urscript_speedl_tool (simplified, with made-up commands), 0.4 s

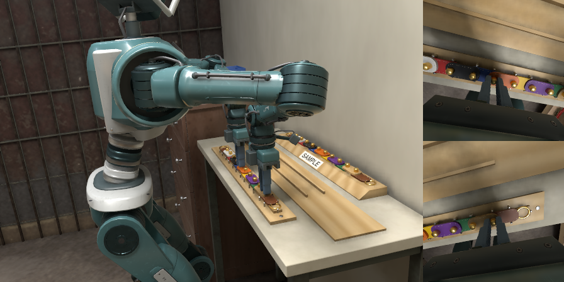R 109 439 947, 0 100 -1, 23 -1 -97, 13. L 58 440 1163, 0 100 -2, 23 -2 -97, 13. Base. Camera 1283, -3 29 96, 100 9 0

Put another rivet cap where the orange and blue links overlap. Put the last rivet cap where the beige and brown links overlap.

right: speedl(in_tool([0.000, 0.000, 0.002, 0.00, 0.00, 0.00]), a=5)
right: rq_move(190)
left: speedl(in_tool([0.000, 0.000, 0.004, 0.00, 0.00, 0.00]), a=5)
left: rq_move(191)
set_base([0.000, 0.000, 0.000])
